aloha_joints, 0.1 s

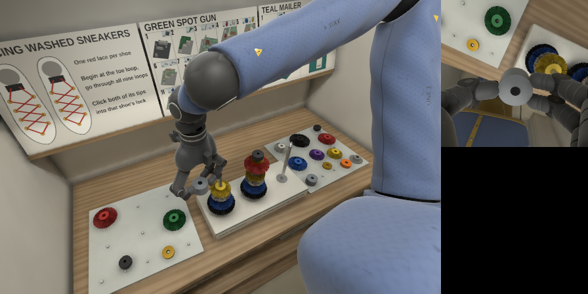R joints 145 27 -106 127 -66 45 -88, 493 -26 1050, 0 0 -100, 19 -98 -1, 34, tips 0 -30 158, 15 27 160, -15 27 160. Torso joints 447. Base. Camera 152 131 1542, 61 -41 -68, -57 -82 -2
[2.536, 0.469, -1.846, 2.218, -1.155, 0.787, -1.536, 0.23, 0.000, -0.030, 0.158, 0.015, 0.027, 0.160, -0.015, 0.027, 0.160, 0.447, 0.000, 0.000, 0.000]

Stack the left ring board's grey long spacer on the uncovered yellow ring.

[2.586, 0.523, -1.886, 2.201, -1.215, 0.833, -1.649, 0.13, 0.000, -0.024, 0.156, 0.015, 0.022, 0.158, -0.015, 0.023, 0.159, 0.447, 0.000, 0.000, 0.000]
